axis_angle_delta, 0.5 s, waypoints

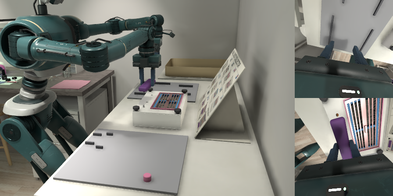R 482 -57 146, 0 1 -100, 98 -18 0, 35. L 491 338 172, 0 0 -100, -5 -100 0, 60. Base. Camera 617 -1187 462, -11 94 -32, 99 11 -2

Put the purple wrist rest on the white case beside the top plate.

right position: -0.1 -0.1 0.0; rotation: 0.51 -0.84 -0.18 0.1; gripper: 0.0
left position: 0.0 0.0 0.1; rotation: -0.07 0.00 -1.00 0.4
base: 0.0 0.0 3.9
